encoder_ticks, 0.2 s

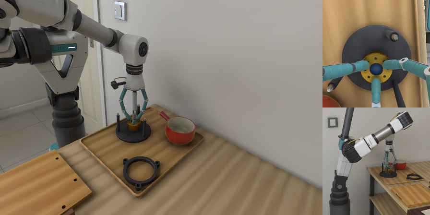R joints 135 4 -106 119 113 -64 -42, 430 141 73, 1 0 -100, -84 54 -1, 27, tips 0 -21 200, 18 9 199, -17 9 199. Torso joints 185. Camera 955 -234 518, -61 61 -51, 67 74 9
3585,2090,838,3408,3334,1319,1574,27,0,-21,200,18,9,199,-17,9,199,185

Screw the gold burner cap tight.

3638,2065,792,3402,3386,1378,1934,31,0,-20,199,18,12,200,-20,12,200,184
